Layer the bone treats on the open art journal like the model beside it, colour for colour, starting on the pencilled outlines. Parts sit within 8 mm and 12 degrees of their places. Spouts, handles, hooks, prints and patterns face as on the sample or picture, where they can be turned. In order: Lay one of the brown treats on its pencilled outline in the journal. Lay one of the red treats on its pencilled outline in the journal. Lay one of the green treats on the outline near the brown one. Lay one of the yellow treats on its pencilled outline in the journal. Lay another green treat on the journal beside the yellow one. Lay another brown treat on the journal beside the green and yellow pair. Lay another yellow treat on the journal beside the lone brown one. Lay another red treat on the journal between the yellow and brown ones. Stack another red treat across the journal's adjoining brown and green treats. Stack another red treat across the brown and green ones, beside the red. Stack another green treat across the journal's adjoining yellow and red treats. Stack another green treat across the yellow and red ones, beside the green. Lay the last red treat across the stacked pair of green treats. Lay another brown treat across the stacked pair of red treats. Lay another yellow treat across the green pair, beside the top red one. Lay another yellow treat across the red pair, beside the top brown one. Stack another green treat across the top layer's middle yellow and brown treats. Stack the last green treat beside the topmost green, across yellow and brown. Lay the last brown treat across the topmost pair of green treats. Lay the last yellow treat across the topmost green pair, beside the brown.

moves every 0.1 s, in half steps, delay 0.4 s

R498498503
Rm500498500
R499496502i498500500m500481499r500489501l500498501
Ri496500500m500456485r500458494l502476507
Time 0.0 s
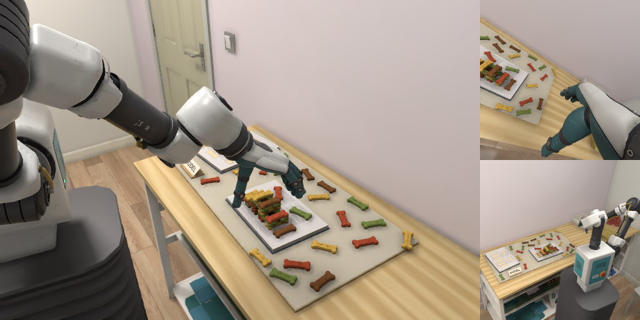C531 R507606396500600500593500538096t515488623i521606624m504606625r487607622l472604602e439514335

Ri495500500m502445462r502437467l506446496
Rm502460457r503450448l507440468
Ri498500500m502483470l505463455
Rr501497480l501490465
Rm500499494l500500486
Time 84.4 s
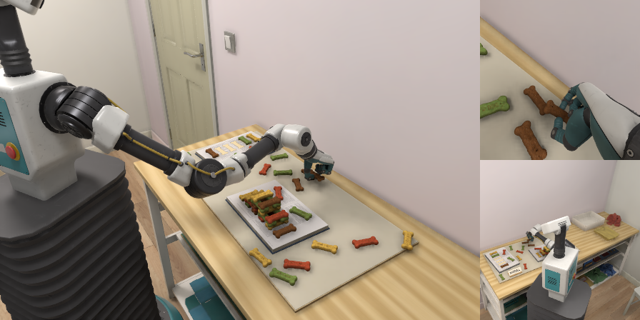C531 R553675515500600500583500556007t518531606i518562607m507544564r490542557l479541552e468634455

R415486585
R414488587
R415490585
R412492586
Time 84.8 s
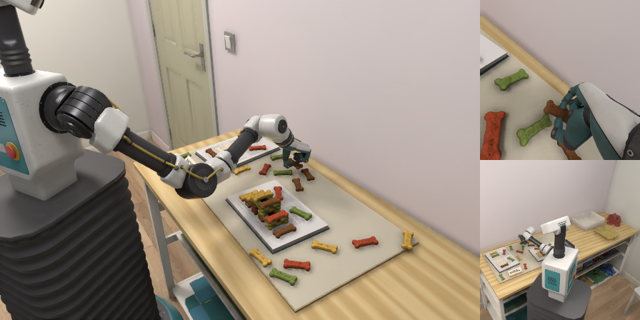C531 R537673532500600500583500556007t518531606i518562607m507544564r490542557l479541552e459641464

R413494584
R413496584
R416498583
R415498585
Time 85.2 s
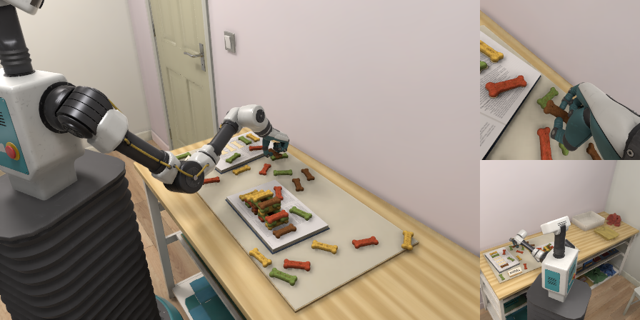C531 R520671549500600500583500556007t518531606i518562607m507544564r490542557l479541552e448645478

R418500580
R426500571
R443500556
R461498537
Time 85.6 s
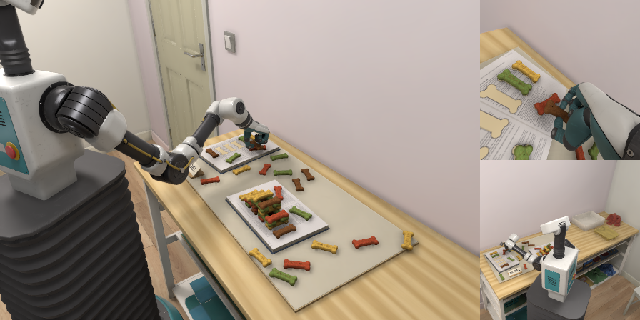C531 R504671566500600500583500556007t518531606i518562607m507544564r490542557l479541552e435645492

R477498521
hold
R494498501
hold
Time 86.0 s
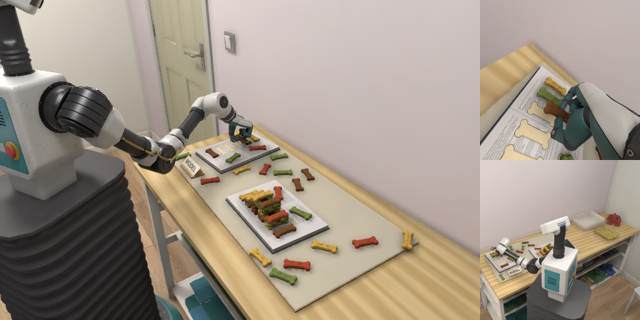C531 R490672580500600499583500556007t518531606i518562607m507544564r490542557l479541552e425641503

hold
R497506498509500489500
R498516496516500479500
R496524495516500479500
R498520499510500485500
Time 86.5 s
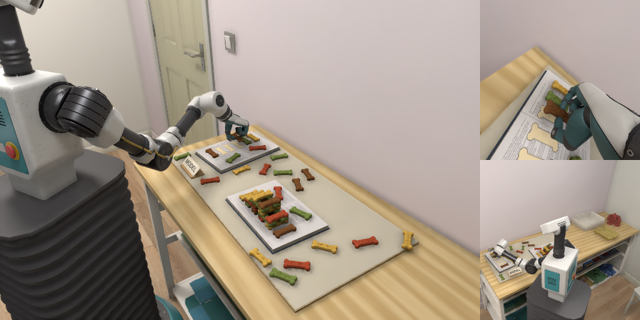C531 R487672583500600500583500556007t518531606i518562607m507544564r490542557l479541552e423641504

R498516499
R498512499
R498504499
hold
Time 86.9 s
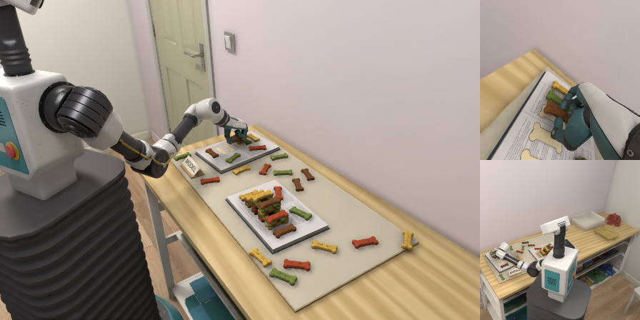C531 R487675583510599507582488556007t518531606i518562607m507544564r490542557l479541552e419645500

hold
R498496499t500501499i500498499
R498494499t500499500i500499500
Rt500498501i500502500
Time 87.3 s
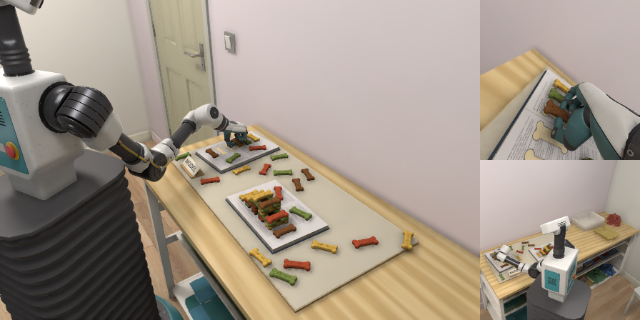C531 R488678583513599509582484556007t518531606i518562607m507544564r490542557l479541552e418646499

R498492499t500495501i500504500
R497490501t500496500i500505500
R497484501m500500502r500499501l500500501
R498474499493500510500i499502500m500499505r500500503
R499464494487500520500m500500506r500500504l501497503
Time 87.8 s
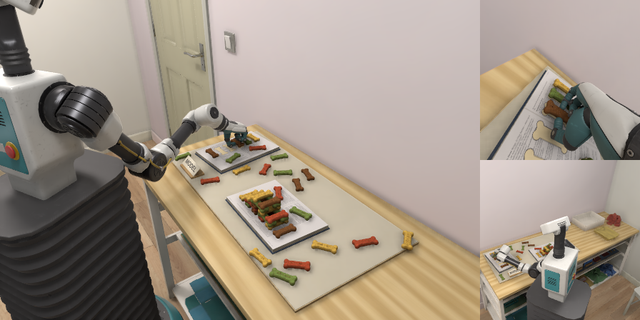C531 R488678583513599509582485556008t518530606i518563608m507544564r490542557l479541552e418646499

R501456481487500520500m500500506r500499503l501498505
R500456464490500515500m500500505r500500502
R502462439r500500502
R505472420r500500502l500500502
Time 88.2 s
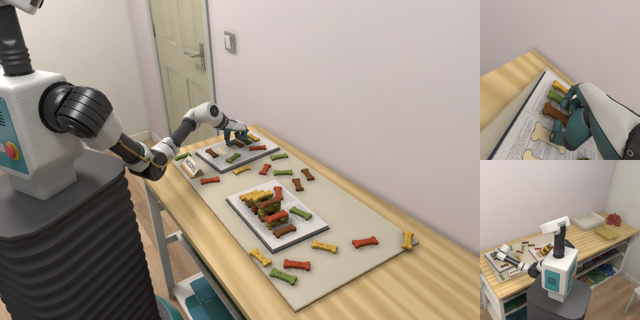C531 R488675583511599508582487556015t518526607i518568608m507544567r490542559l478541553e419646500

R506486401r500500502
R507494392
R508504387r500499502l500500501
R508508390
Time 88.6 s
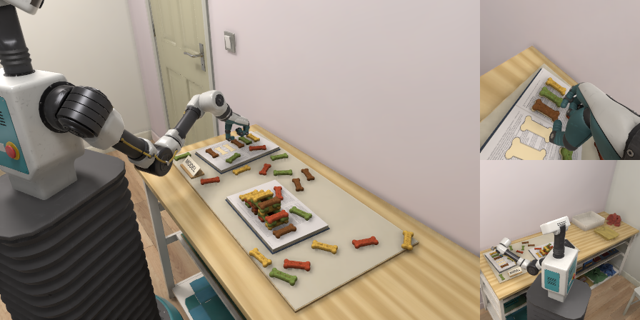C531 R488668576500600501583499556015t518526606i517568608m507543573r490542562l479539558e423644500

R507512403
R504512418
R503510442497498501500
R501504462
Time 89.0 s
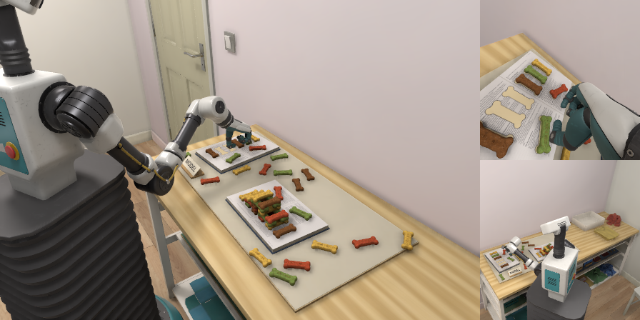C531 R490667556500600501583499556015t518526606i517568608m507543574r490541565l479539559e425653485

R499500483
hold
hold
hold
